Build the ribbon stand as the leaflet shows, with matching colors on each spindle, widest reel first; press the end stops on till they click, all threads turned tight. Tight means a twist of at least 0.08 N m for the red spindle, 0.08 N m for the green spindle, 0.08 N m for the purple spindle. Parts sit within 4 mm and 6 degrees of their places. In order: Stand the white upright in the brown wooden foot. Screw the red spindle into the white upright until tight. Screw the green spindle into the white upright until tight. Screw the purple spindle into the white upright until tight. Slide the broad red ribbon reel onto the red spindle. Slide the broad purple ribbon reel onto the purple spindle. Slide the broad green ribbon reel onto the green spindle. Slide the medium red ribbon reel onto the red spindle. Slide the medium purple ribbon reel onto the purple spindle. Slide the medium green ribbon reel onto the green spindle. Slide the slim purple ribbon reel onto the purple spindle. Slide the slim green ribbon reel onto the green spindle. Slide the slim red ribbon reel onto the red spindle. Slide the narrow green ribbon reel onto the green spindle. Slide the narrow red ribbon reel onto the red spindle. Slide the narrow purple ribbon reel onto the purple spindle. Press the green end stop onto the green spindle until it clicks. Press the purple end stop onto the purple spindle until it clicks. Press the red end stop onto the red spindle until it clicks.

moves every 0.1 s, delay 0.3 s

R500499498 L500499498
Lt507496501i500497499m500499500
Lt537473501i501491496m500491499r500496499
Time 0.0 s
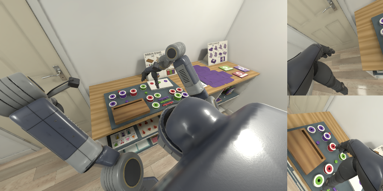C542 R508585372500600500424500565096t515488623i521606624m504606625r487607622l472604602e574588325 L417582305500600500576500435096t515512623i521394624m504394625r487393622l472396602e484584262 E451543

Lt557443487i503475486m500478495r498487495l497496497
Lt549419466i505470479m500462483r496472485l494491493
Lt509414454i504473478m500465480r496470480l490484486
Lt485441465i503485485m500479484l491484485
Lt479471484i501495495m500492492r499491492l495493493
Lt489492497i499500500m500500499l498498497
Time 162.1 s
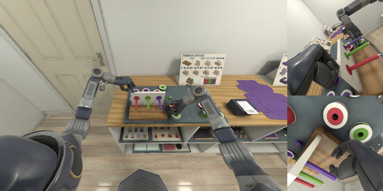C545 R535630351402521499521598501025t516532623i524571626m506573626r490540566l478539560e590607275 L479610370544590505411544491000t521456580i517450625m506456574r490460566l478461560e420609302 E514545

R472494500
R465514501
R480529500e492508499
R501532500 Li500500499
R511520500
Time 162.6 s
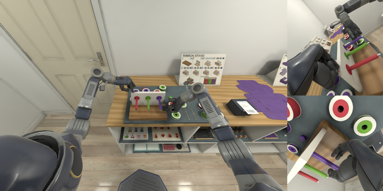C545 R528625351402521499521598501034t515523624i524571626m506571626r490540566l478539560e588606277 L479610370544590506411544491000t521456580i517450625m506456574r490460566l478461560e420609302 E514545

R514514500t501508500m501506500
R518508501t502512500m500512501 Li500501499
R521504502t501515499m500514501
R521502501t501518499m500515501
R522500501t501521498m500513501 Li501503498
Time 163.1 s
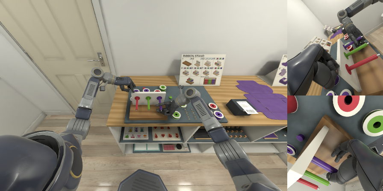C545 R525633352402522499522598502040t514511625i524571626m506561624r490540566l478539560e587608277 L479610370544590505411544491000t521456580i516447626m506456574r490460566l478461560e421609303 E514545

R523498501t501523498
R521495501t501526497
R507486501t502526496m500496500 Li500503498
R488478500t501504499m500493500
R471493499t499491501
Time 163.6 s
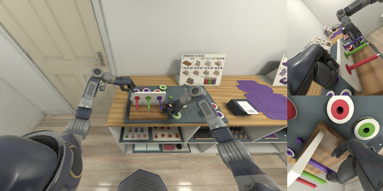C545 R532630352402522499522598501047t514513625i524571626m506578625r490540566l478539560e589607276 L479610370544590505411544491000t521456580i517448626m506456574r490460566l478461560e421609302 E514545

R465513500t499488502m500497500 Li500500499
R480529500t499491501e491508498 Li500500499
R501533501e498507494
R511521500 Li500501499
R514514500t502508500
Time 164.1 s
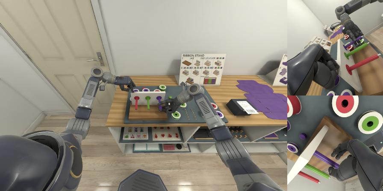C545 R523629351402521499521598501032t515525624i524571626m506572625r490540566l478539560e586608277 L479610370544590506411544491000t521456580i517450625m506456574r490460566l478461560e420609302 E514545

R517508501t502512500m500512502
R521505501t502515499m500515502
R522502501t502518499m500515502
R522500501t501521498m500513501
R522498501t501524498m500509501
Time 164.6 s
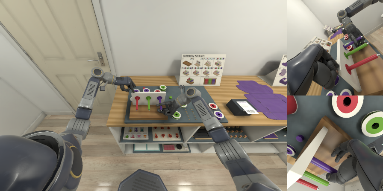C545 R526633352402522499522598502041t514511625i524571626m506563624r490540566l478539560e587608277 L480610370544590505411544491000t521456580i516448626m506456574r490460566l478461560e421609303 E514545

R520494501t501526497 Li500504498
R507486501t502526496m500496500
R488479501t500506498m500493499 Li500502499
R472493499t499491501
R465513499t499488502 Li500500499
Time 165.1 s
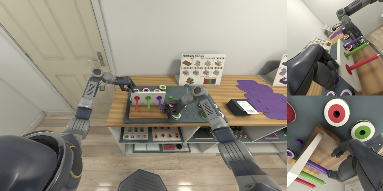C545 R534630352402522499522598501034t515527624i524571626m506579626r490540566l478539560e589607276 L479610370544590506411544491000t521456580i517450625m506456574r490460566l478461560e420609302 E514545

R480529500t499491502m500499500e491508498 Li500500499
R500532501m500499500e498506495 Li500500499
R511521500
R513515500t502508500m501506501
R512512501t502512499m500512502
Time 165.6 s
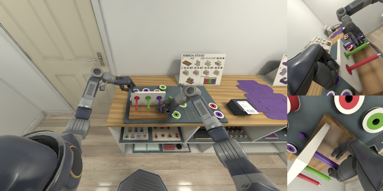C545 R523631351402521499521598501035t515522624i524571626m506572625r490540566l478539560e586608277 L479610370544590505411544491000t521456580i517450625m506456574r490460566l478461560e420609302 E514545

Rt502515499m500514502
Rt502518499m500516502
Rt502519498m500517501
R511512501t502520498m500518502 Li501504498
R515510501t502521497m500519501
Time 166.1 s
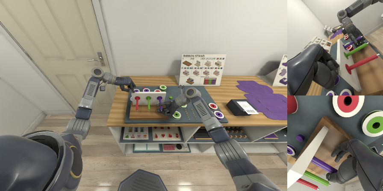C545 R525633352402522499522598502040t514512625i524571626m506562624r490540566l478539560e587608277 L480610370544590505411544491000t521456580i516448626m506456574r490460566l478461560e421609303 E514545

R521507501t502521497m500519501
R523504502t502521497m500517501
R525502502t502522496 Li500505498
R527500502t502524496
R525497502t501526495m500503500
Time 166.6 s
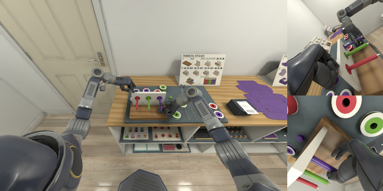C545 R527631352403522499522597502041t515516625i524571626m506574625r490540566l478539560e588607277 L480610370544590505411544491000t521456580i517448626m506456574r490460566l478461560e421609303 E514545

R512489501t501528495m500492500 Li501505498
R489480501t500508498m500488500
R472492500t499488502m500490499 Li500501499
R465513499t499484503m500495499 Li500500499
R478530499t500486503
